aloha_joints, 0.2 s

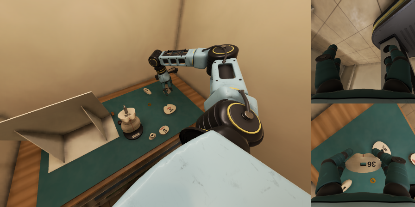R joints 101 70 -117 86 84 -95 -117, 414 -504 1000, -30 -27 -92, -66 75 0, 40, tips 19 -30 131, 19 27 130, -19 53 131, -19 -52 131. L joints -7 20 -83 24 -86 21 -59, -79 289 505, -42 -12 -90, 62 -76 -19, 112, tips 19 66 131, 19 -66 131, -19 -66 131, -19 66 131. Torso joints 783. Base. Head -46 50. Camera 105 -56 1478, 44 -46 -77, -72 -70 0
[-0.128, 0.357, -1.441, 0.416, -1.494, 0.365, -1.036, 1.00, 0.019, 0.066, 0.131, 0.019, -0.066, 0.131, -0.019, -0.066, 0.131, -0.019, 0.066, 0.131, 1.770, 1.228, -2.034, 1.493, 1.469, -1.666, -2.034, 0.36, 0.019, -0.030, 0.131, 0.019, 0.027, 0.130, -0.019, 0.053, 0.131, -0.019, -0.052, 0.131, 0.783, 0.000, 0.000, 0.000, -0.797, 0.880]

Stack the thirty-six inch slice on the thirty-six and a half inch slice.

[-0.128, 0.353, -1.436, 0.409, -1.489, 0.366, -1.046, 1.00, 0.019, 0.066, 0.131, 0.019, -0.066, 0.131, -0.019, -0.066, 0.131, -0.019, 0.066, 0.131, 1.846, 1.202, -1.979, 1.603, 1.580, -1.822, -1.791, 0.36, 0.019, -0.030, 0.131, 0.019, 0.026, 0.130, -0.019, 0.043, 0.132, -0.019, -0.043, 0.132, 0.783, 0.000, 0.000, -0.001, -0.797, 0.880]
